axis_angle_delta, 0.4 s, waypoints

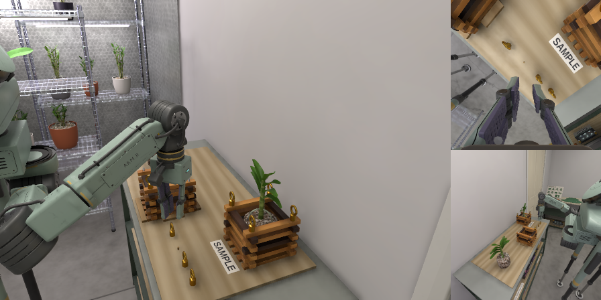R 552 -249 981, 0 0 -100, 73 -69 -1, 22. Base. Camera 396 -921 1454, 37 84 -41, 92 -39 2

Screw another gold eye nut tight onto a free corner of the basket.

position: 0.9 -9.0 -5.7; rotation: -0.01 -0.01 1.00 38.0
base: 0.0 0.0 0.0
